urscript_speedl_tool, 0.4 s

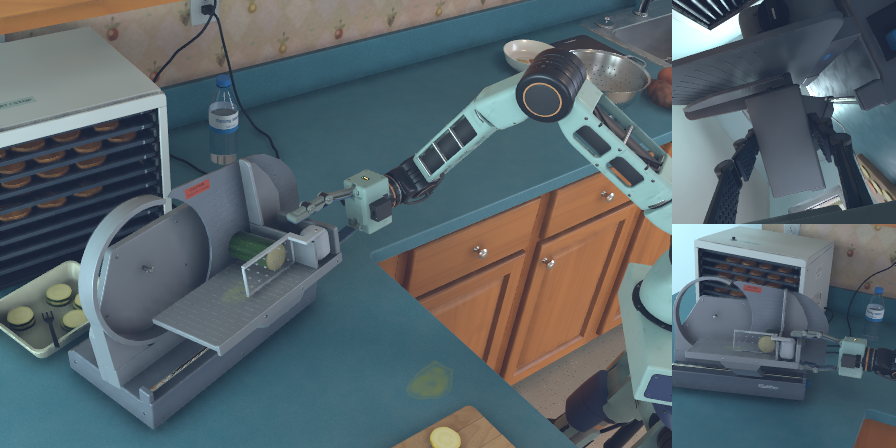R 13 897 1144, -75 6 -66, 19 97 -13, 68. Camera 1069, 5 60 80, 100 -8 0

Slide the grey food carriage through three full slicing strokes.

speedl(in_tool([0.000, 0.000, 0.000, 0.00, 0.00, 0.00]), a=5)
rq_move(90)
